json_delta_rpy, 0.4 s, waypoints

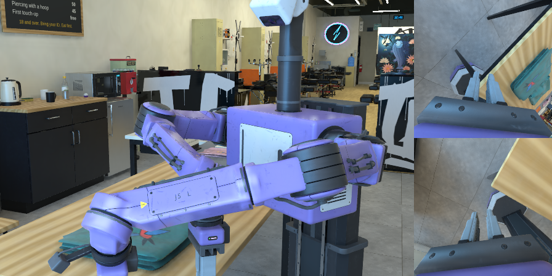R 406 151 900, 0 0 -100, -30 -96 0, 20. L 588 100 903, -14 -45 -88, -26 -84 47, 19. Base. Camera 874 860 1346, -54 -82 -18, -83 55 0

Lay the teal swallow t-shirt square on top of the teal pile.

{"right": {"position": {"x": 0.0, "y": -0.9, "z": 0.7}, "rotation": {"roll": 0.0, "pitch": 0.0, "yaw": -0.5}}, "left": {"position": {"x": -0.1, "y": -0.7, "z": 0.7}, "rotation": {"roll": 0.0, "pitch": 0.0, "yaw": -0.5}}, "base": {"forward": 24.4, "left": -3.0, "turn_left": -14.5}}
